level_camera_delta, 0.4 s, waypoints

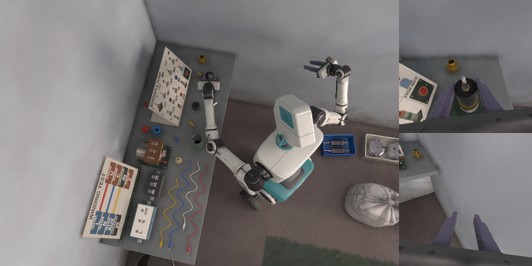R 604 1747 944, -47 68 56, 76 0 65, 41. L -14 1788 911, 3 62 79, 100 0 -4, 52. Base. Camera 1912, -4 96 28, 100 4 0

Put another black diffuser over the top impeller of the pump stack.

R500500500499501500500 L500500500500499501519 B500500500
